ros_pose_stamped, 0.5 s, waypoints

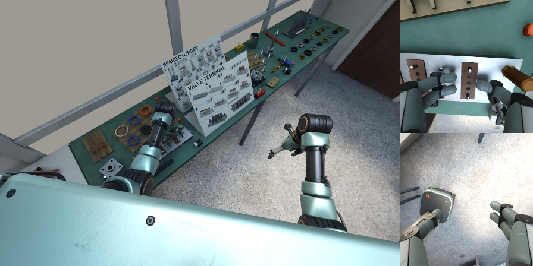R 459 -301 123, 0 0 -100, 35 -94 0, 88, tips 0 -53 146, 12 52 147, -12 52 147. L 501 219 34, -2 1 -100, 77 -64 -2, 31, tips 0 25 129, 12 -23 131, -12 -24 131. Base. Camera 120 11 788, 50 8 -86, 17 -99 0
right_pose: {position: {x: 0.4587, y: -0.3013, z: 0.1225}, orientation: {x: -0.984, y: -0.180, z: 0.000, w: 0.000}}
right_gripper: {position: 0.0880}
right_thumb: {thumb_x: 0.0000, thumb_y: -0.0534, thumb_z: 0.1458}
right_index: {index_x: 0.0115, index_y: 0.0516, index_z: 0.1467}
right_middle: {middle_x: -0.0115, middle_y: 0.0517, middle_z: 0.1469}
left_pose: {position: {x: 0.5010, y: 0.2194, z: 0.0342}, orientation: {x: -0.904, y: -0.427, z: 0.007, w: 0.009}}
left_gripper: {position: 0.0309}
left_thumb: {thumb_x: 0.0000, thumb_y: 0.0246, thumb_z: 0.1293}
left_index: {index_x: 0.0115, index_y: -0.0235, index_z: 0.1307}
left_middle: {middle_x: -0.0115, middle_y: -0.0235, middle_z: 0.1307}
base: {forward: 0.0000, left: 0.0000, turn_left: 0.000}

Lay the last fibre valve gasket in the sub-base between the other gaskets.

right_pose: {position: {x: 0.4584, y: -0.3010, z: 0.1228}, orientation: {x: -0.984, y: -0.180, z: 0.001, w: 0.000}}
right_gripper: {position: 0.0882}
right_thumb: {thumb_x: 0.0000, thumb_y: -0.0536, thumb_z: 0.1457}
right_index: {index_x: 0.0115, index_y: 0.0514, index_z: 0.1466}
right_middle: {middle_x: -0.0115, middle_y: 0.0515, middle_z: 0.1468}
left_pose: {position: {x: 0.4730, y: 0.3195, z: 0.0524}, orientation: {x: -0.971, y: -0.238, z: 0.006, w: 0.007}}
left_gripper: {position: 0.0346}
left_thumb: {thumb_x: 0.0000, thumb_y: 0.0257, thumb_z: 0.1293}
left_index: {index_x: 0.0115, index_y: -0.0255, index_z: 0.1307}
left_middle: {middle_x: -0.0115, middle_y: -0.0255, middle_z: 0.1307}
base: {forward: 0.0003, left: -0.0001, turn_left: 0.000}
